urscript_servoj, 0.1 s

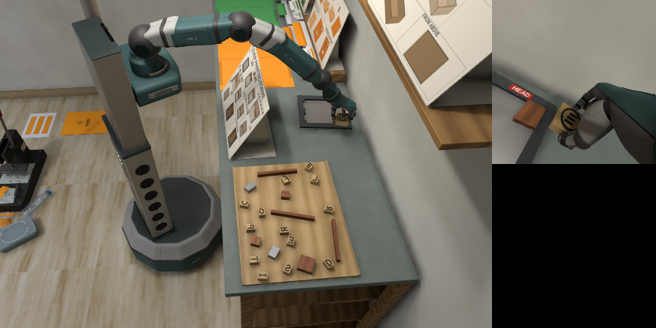R joints 34 72 58 13 10, 691 -404 94, 7 8 -99, 74 -67 0, 30, tips 14 15 124, 15 76 126, 6 45 66. Torso joints 786. Base. Camera -228 -1175 1172, 33 55 -77, 86 -51 0
servoj([0.5994, 1.2500, 1.0179, 0.2206, 0.1721])
rq_move(175)
set_thumb([0.014, 0.015, 0.124])
set_index([0.015, 0.076, 0.126])
set_middle([0.006, 0.045, 0.066])
set_torso([0.786])
set_base([0.000, 0.000, 0.0000])

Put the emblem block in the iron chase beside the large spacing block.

servoj([0.6022, 1.2473, 1.0230, 0.2168, 0.1711])
rq_move(215)
set_thumb([0.015, 0.021, 0.124])
set_index([0.016, 0.071, 0.125])
set_base([0.004, 0.000, 0.0114])
